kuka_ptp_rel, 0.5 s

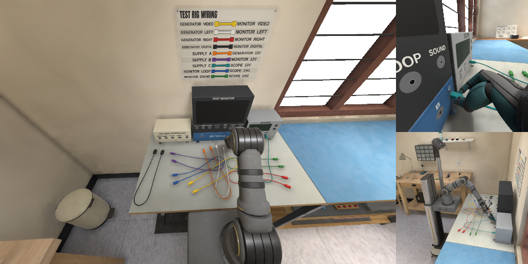R joints 2 50 -6 95 71 -33 24, 622 -164 50, 73 -3 -68, -4 -100 0, 0, tips 10 32 103, 13 49 106, 5 38 53. Torso joints 563. Base. Head -3 45. Camera 18 153 718, 71 -4 -70, -5 -100 0

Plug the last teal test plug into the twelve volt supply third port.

PTP_REL {A1 -0.01, A2 0.16, A3 0.05, A4 -0.38, A5 0.41, A6 0.02, A7 -0.46}
